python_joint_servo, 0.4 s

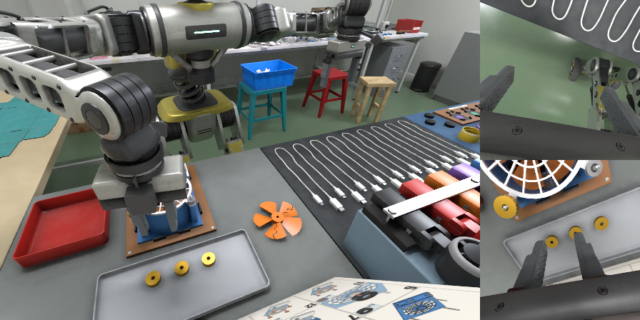R joints 98 45 -103 83 -83 84 53, 512 -263 906, -1 0 -100, 28 96 -1, 36. L joints 124 100 -106 132 -83 106 -146, 266 381 973, 0 0 -100, 0 -100 0, 110. Torso joints 366. Base. Camera 789 -259 1223, -70 38 -60, 47 88 0
right.servo_j([1.713, 0.783, -1.806, 1.447, -1.451, 1.459, 0.928])
right.gripper.move(0.036)
left.servo_j([2.163, 1.744, -1.854, 2.304, -1.440, 1.858, -2.547])
left.gripper.move(0.110)
torso.move(0.366)
base.move(0.000, 0.000, 0.000)

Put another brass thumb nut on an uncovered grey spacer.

right.servo_j([1.572, 0.651, -1.783, 1.243, -1.500, 1.373, 0.035])
left.servo_j([2.162, 1.745, -1.855, 2.304, -1.441, 1.857, -2.549])
